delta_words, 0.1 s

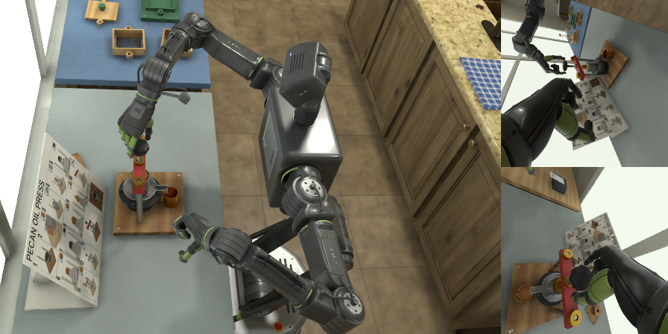R -146 1154 997, 0 100 0, -46 0 -89, 44, tips 15 6 124, 15 87 125, 6 44 74, -10 40 66, -22 39 60. L -9 1155 689, -62 78 -6, 11 1 -99, 33, tips 15 -14 109, 16 -81 110, 6 -43 74, -10 -40 66, -21 -39 60. Base. Camera 1447, 11 77 63, 99 -15 0

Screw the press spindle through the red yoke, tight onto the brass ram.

R left 1 down 1 ccw 15 close 1t500499500i500500500m499500500r500500499l500500500 L left 1 tipaway 0 open 1t500500500i500500501m500500499r500500500l501500499 B500500500
